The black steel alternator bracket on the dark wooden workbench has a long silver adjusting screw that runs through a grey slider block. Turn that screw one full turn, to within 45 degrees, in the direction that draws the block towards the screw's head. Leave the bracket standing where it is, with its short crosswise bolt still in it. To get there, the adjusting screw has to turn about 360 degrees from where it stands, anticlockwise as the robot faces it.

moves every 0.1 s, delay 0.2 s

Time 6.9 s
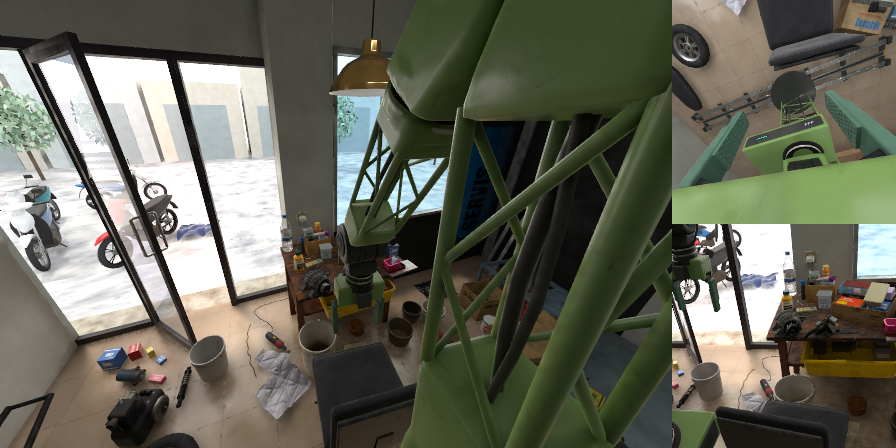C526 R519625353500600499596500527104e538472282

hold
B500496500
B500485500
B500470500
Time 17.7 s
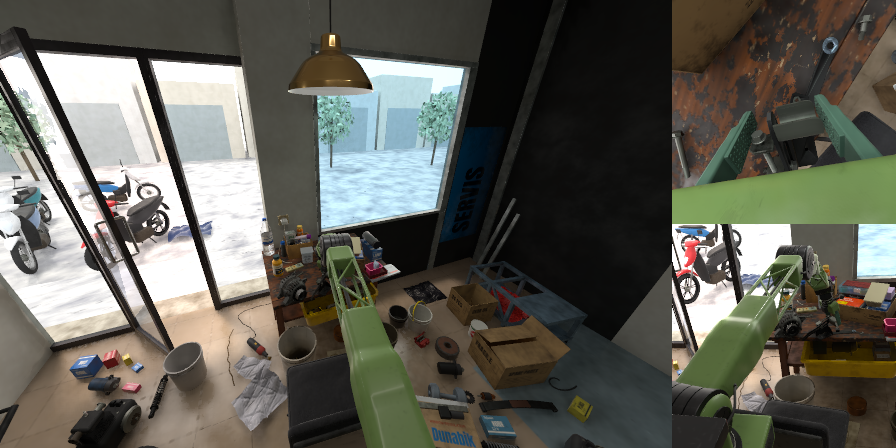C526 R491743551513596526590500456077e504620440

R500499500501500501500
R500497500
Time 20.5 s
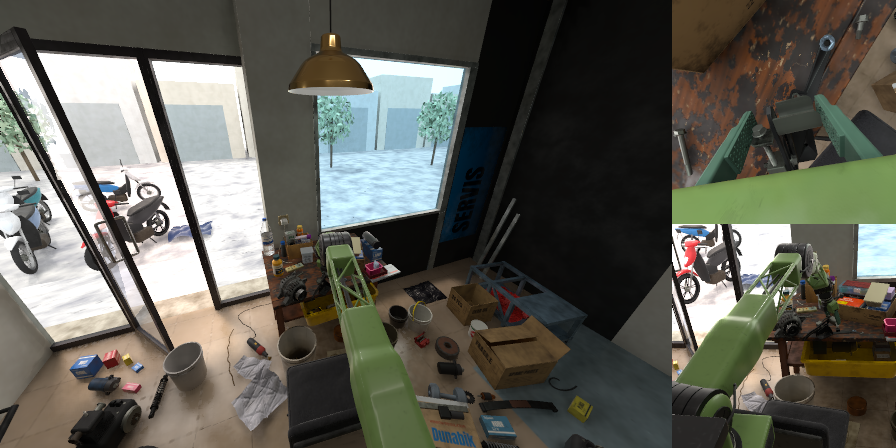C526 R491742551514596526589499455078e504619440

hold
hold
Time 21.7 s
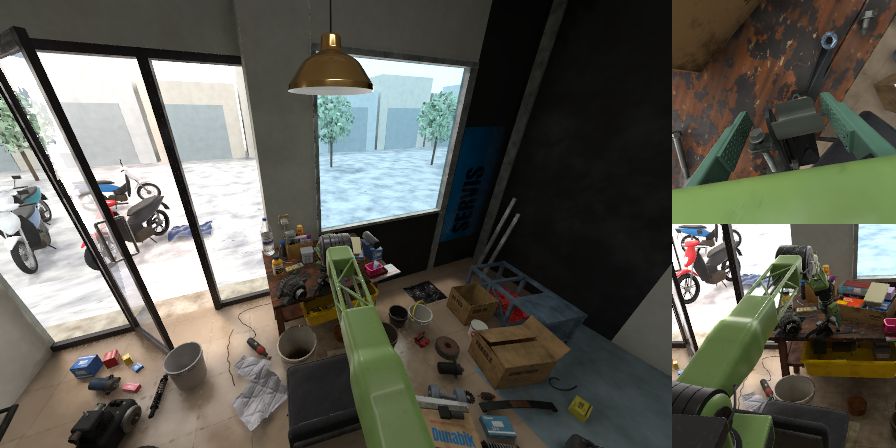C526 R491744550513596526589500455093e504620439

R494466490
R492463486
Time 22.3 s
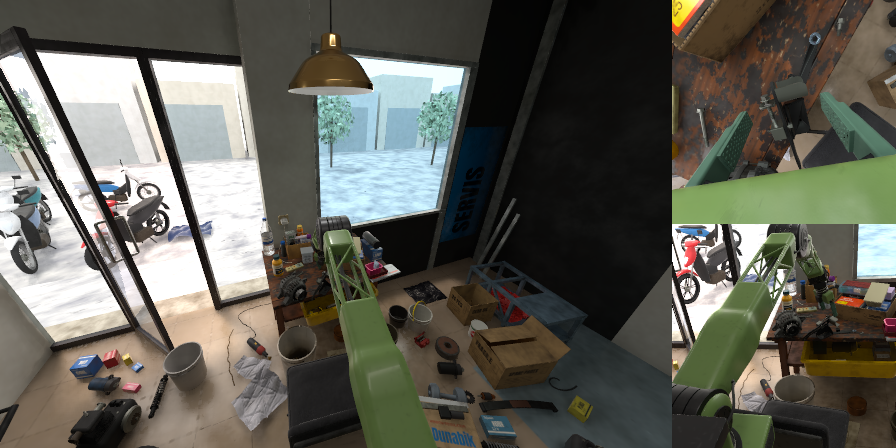C526 R488725544513595527589500455093e502599434

R484481469
R486488473
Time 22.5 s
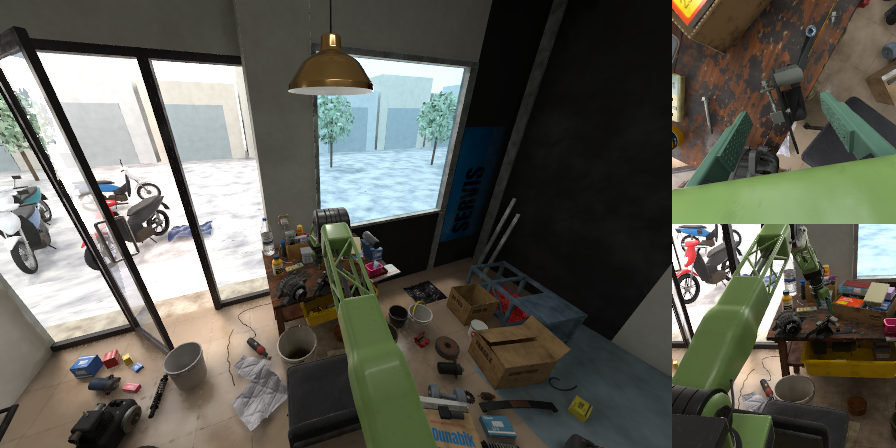C526 R485719538513595527589500455093e500589431

R489494480
R495498489
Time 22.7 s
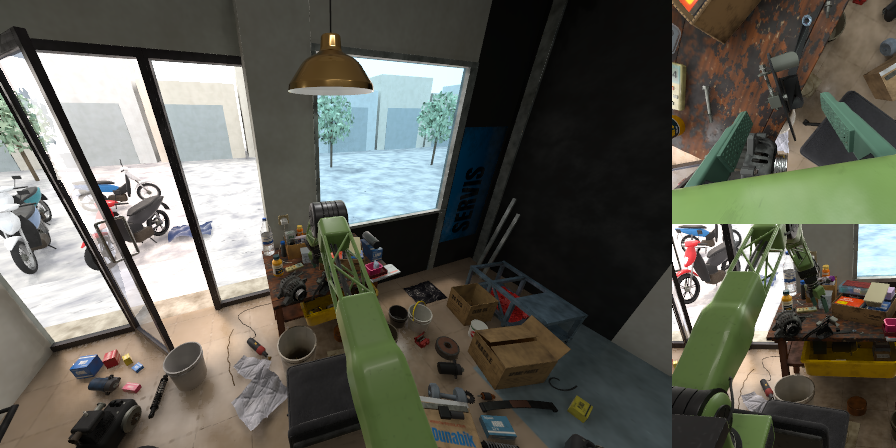C526 R481714530513595527589500455093e497581427

hold
hold
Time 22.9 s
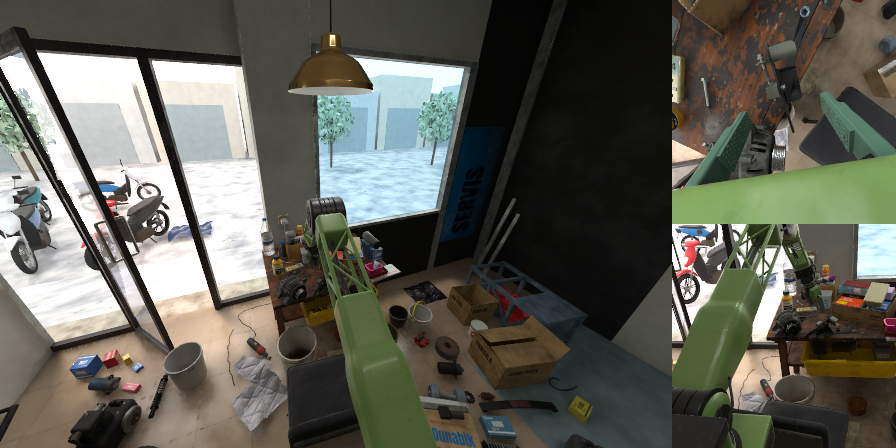C526 R479713526513596526589500455093e496577425

hold
hold
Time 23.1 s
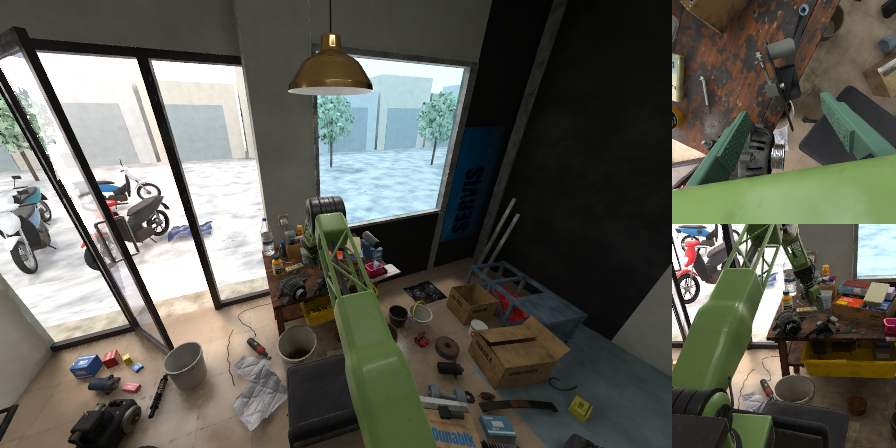C526 R479713525513596526589500455093e495576425

hold
hold
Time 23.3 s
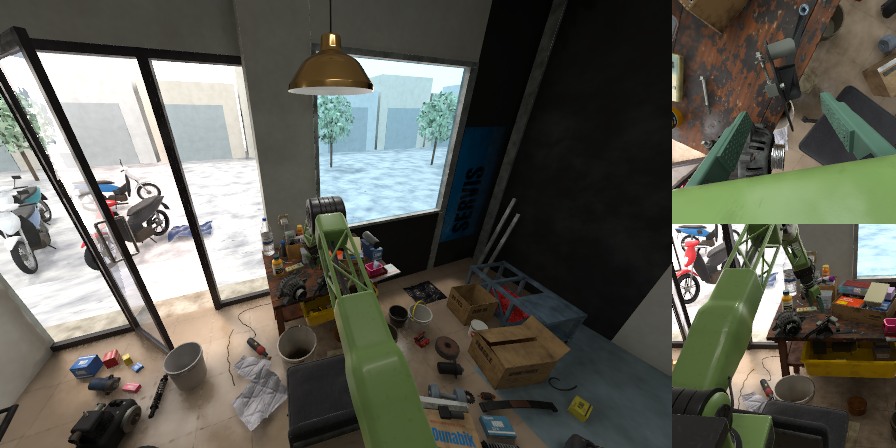C526 R479713525513596526589500455093e495577425

hold
hold
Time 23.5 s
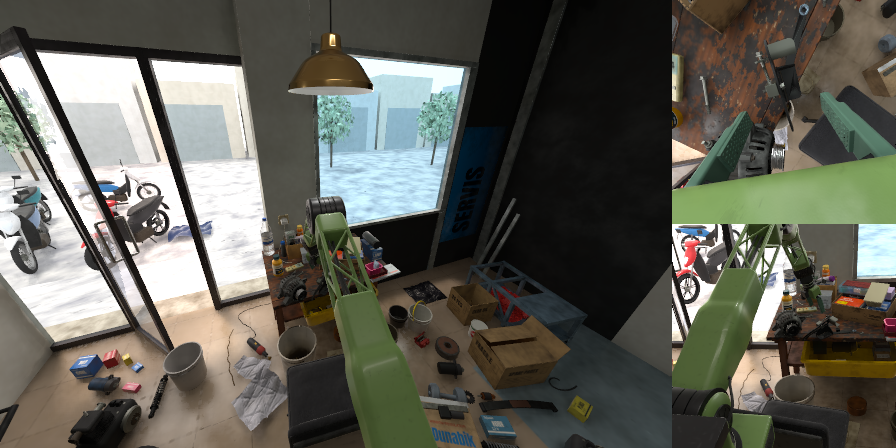C526 R479713525513596526589500455093e495577425

hold
hold
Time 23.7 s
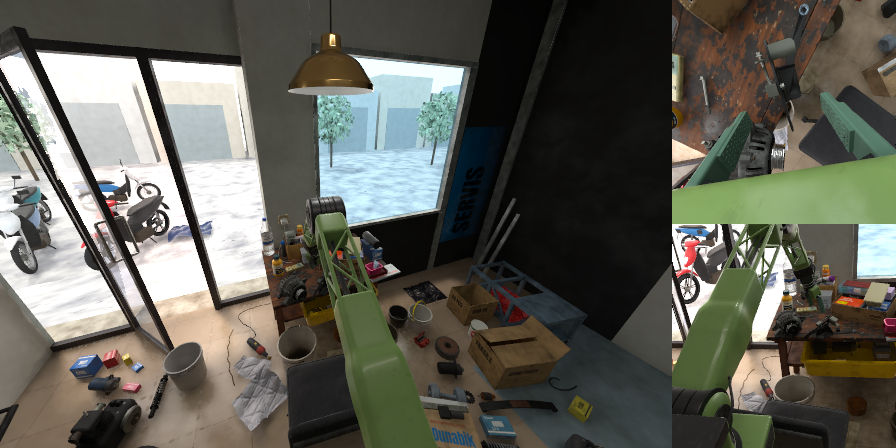C526 R479713525513596526589500455093e495577425

done
